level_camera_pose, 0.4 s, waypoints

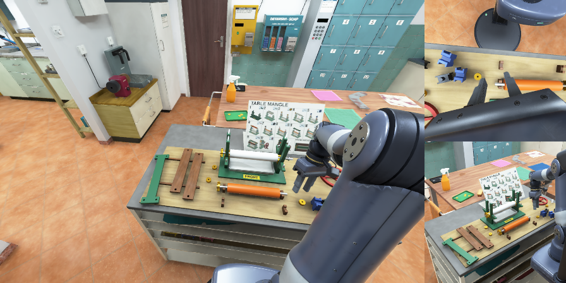R 332 529 339, -15 95 -26, -95 -21 -22, 40. Base. Camera 662, 0 66 75, 100 0 0
R583632335485595474405479478040 B500500500

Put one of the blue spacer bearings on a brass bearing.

R606637330480591463404488524040
